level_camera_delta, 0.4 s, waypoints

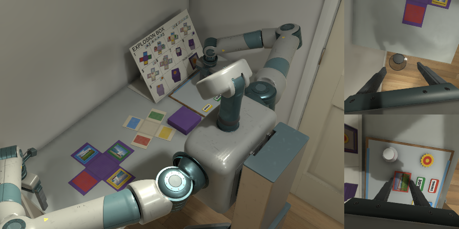R 172 1411 1494, 0 100 0, 77 0 -64, 57. L -518 1311 800, 0 100 -1, 94 0 -34, 110. Base. Camera 1431, 0 73 68, 100 0 0

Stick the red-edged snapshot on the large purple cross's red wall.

R469442470500489500490 L500500500 B500500500
